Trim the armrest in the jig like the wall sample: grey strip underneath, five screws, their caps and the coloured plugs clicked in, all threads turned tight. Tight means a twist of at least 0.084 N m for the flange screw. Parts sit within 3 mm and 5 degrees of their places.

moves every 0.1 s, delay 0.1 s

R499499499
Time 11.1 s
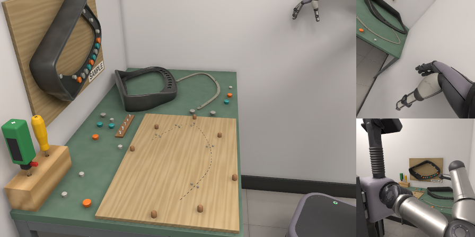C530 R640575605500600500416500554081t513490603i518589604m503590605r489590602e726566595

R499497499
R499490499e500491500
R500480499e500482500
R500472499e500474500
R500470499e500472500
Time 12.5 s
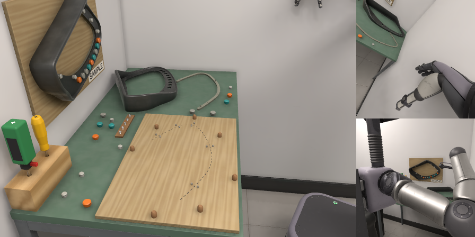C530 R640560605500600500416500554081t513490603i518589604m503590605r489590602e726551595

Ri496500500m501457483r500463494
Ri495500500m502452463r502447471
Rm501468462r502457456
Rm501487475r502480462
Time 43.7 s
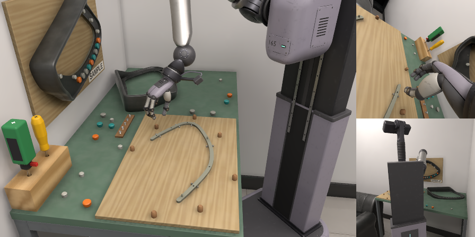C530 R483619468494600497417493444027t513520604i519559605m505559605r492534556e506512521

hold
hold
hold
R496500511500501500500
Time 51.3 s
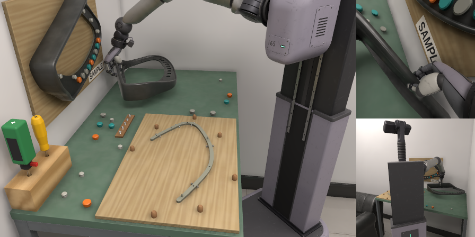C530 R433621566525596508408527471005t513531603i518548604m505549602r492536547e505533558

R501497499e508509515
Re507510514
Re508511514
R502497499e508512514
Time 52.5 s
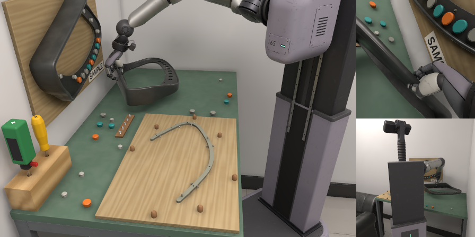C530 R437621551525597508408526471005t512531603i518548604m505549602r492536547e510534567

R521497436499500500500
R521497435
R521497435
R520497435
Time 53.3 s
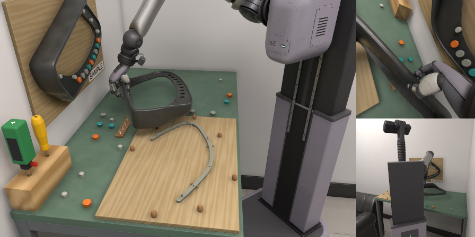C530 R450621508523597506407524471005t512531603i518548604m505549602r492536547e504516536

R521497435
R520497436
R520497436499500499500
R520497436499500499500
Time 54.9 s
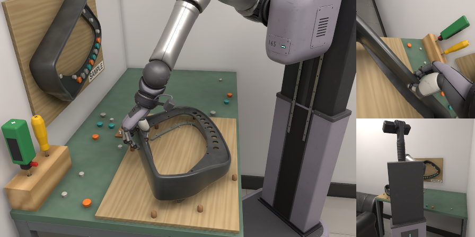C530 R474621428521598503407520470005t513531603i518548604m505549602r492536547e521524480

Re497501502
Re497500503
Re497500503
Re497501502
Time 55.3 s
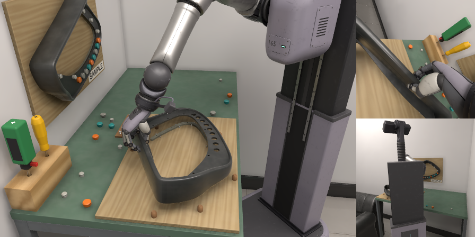C530 R474622427521598502407520470005t512531603i518548604m505549602r492536547e521525479

R502498501501500499500e498500502
Re498500502
hold
hold
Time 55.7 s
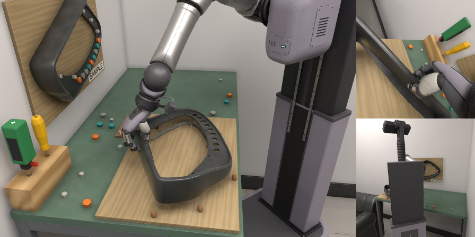C530 R474622427520598502407520470005t512531603i518548604m505549602r492536547e521525479

hold
hold
R501501501500501499500
R501505501499502499500e497505500
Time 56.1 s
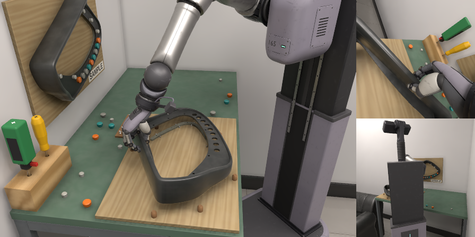C530 R474622427520598503407520470005t512531603i518548604m505549602r492536547e521525479

R501508501e498507499
R502509501e498508498
R503509501e498508499
R503509502e496508500
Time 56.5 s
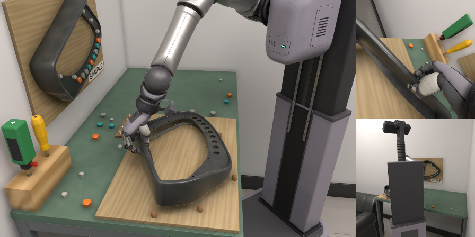C530 R474625427520598501406520471005t512531603i518548604m505549602r492536547e521527478

R503509501501500498500e495509501
R502510501501500497500e493511502
R501510500502500496500e492513504
R500509500e492513503
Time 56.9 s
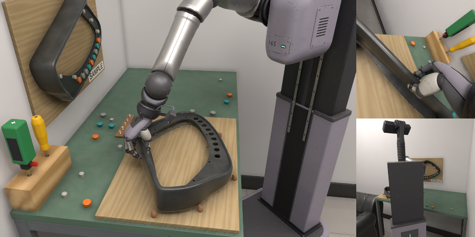C530 R474628427521598502406521472005t512531603i518548604m505549602r492536547e521530478

R500506501e494509503
Re496505501
hold
hold
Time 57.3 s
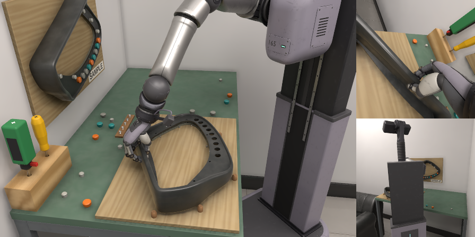C530 R474631427523597503407523472005t512531603i518548604m505549602r492536547e519533479

Ri500487494m499490497
hold
R501497500
R501492500t504527486i498490496m499491496
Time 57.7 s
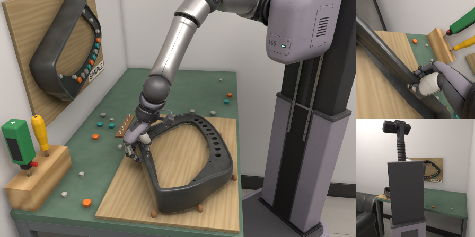C530 R474631427523597503407523472005t513531603i520547603m505548603r492536547e519533479

R501487500t503526487i498492497m499492497
R501482500500500499500t503524488m500493497
R502481500500500500500m500493497
R501482500t503523489
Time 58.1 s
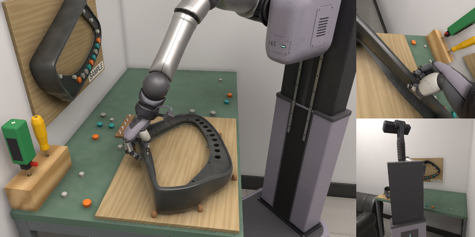C530 R474628427523597503407523472006t513531603i520548604m504549603r492536547e519530479

R501484500499500501500t502523489
R500485500499500501500
R501488500499500501500
hold
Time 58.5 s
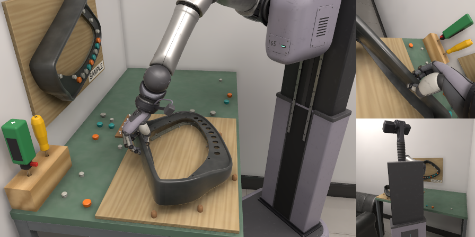C530 R474623427521598502406521472006t513530603i520548604m504549603r492536547e521526479

Rt503524488i498490496m500492496
R501497500
hold
R501497500t503526487m500491496
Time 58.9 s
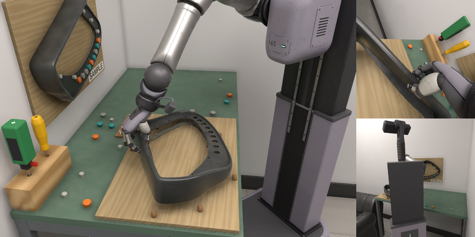C530 R474622427520598501406520472006t513531603i520548604m504549603r492536547e521525479

R501498500t503527486i497489495m500490496
R501501501501500498500
R501505502502500497500
R501508502502500497500i498488495
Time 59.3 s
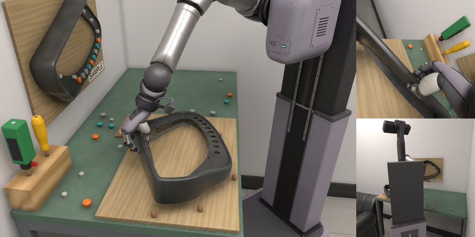C530 R474622427521598502406520472006t513531603i519548603m504549603r492536547e521525479

R502509502t503528485i498487494m500490495
R503509502e497508500
R504509502e497508499
R503510501501500498500e496510501
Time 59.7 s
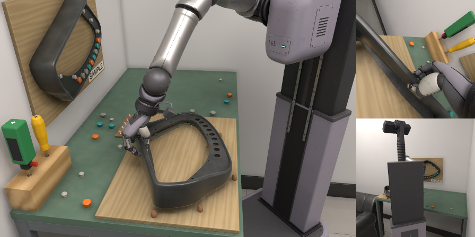C530 R474626428522598503407522472005t513531603i519548603m504549603r492536547e520528479

R502510501501500497500e493512502
R500509500501500496500e492513503
R500509500502500496500e492513505
R500505500e494510503
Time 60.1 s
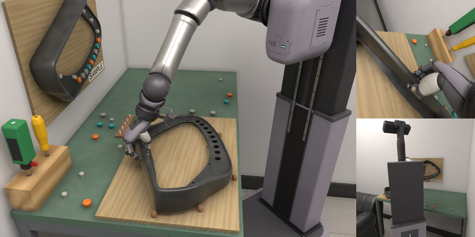C530 R474630428524597504407524472005t513531603i519548603m504549603r492536547e519531479

Re496505504
R501499501
hold
hold
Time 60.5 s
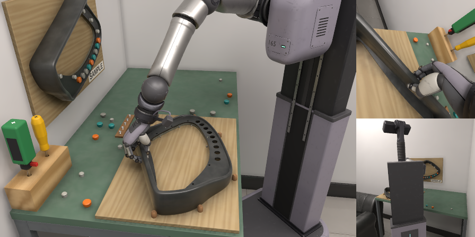C530 R474632428525597505407526472005t513531603i519548603m504549603r492536547e518534479

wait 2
R501499500500500500500t502522490i499490496m500492497
Rt500508497i500497499m500497499
Rt500499500i500501500m500501500
Rt500498500i500502500m500502500
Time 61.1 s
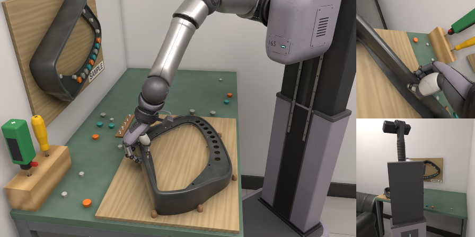C530 R474632428525597505407525472006t513530603i519549603m504549603r492536547e518534479

Rt500497500i500503500m500504500
Rt500497499i500504500m500505500
Rt500492500i500509501m500507501r500499504
Rt500493501i501507502m501505502r500498505
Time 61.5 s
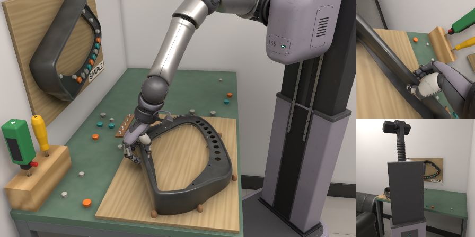C530 R474632428525597505407526472014t513527603i519552603m504553603r492536547e518534479

Rm501504502r500498506
Rr500499504
R501497500r500500504
R501488500
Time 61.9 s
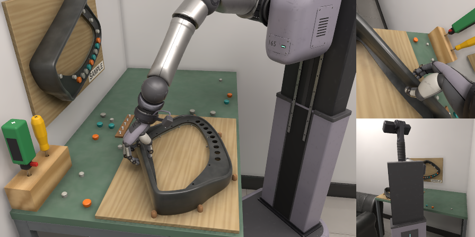C530 R474632428525597505407526472026t512520604i520559605m505558605r492534553e518534479

R500478500m501501500
R499471500
R498471503i500501500
R494478513499498502500
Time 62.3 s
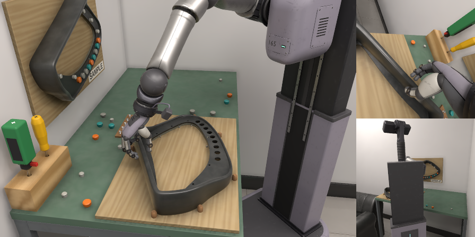C530 R474625428525597505407526472026t512520604i520559605m506559605r492534555e518530480

R489487525499494503500
R482493541498490506500
R477497552498487507500
R475498558497486508500
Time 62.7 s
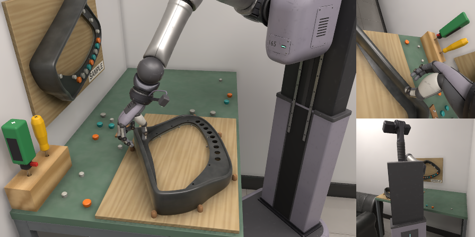C530 R469621437520598505409521465027t512520604i520559605m506559605r492534555e517523485

R476500558498485508500
R477504555498487507500
R479509551498488506500
R478515552497488506500
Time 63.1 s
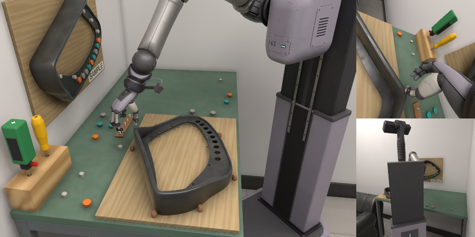C530 R460621456511599505414512450027t512520604i520559605m506559605r492534555e512518494

R477520554496487507500e481513527
R478523553496487507500e481519525
R481525546496487507500e483523522
R486525533
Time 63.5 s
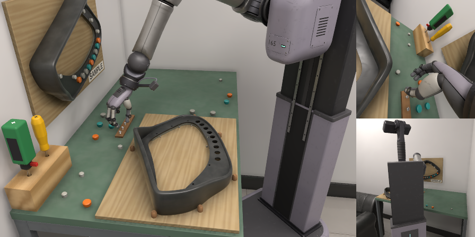C530 R452628473503600501422503437027t512520604i520559605m506559605r492534555e506521504

R491523521
R496516511
hold
hold
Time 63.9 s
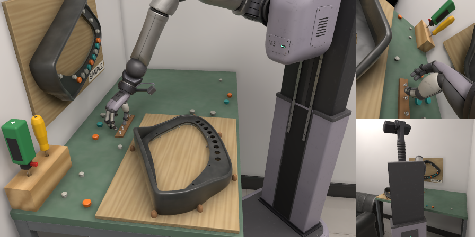C530 R448636481500600500426500433027t512520604i520559605m506559605r492534555e502529509

hold
hold
R501504499t500505500i500495500m500495500
R501510499
R501514499i500495500m500495500
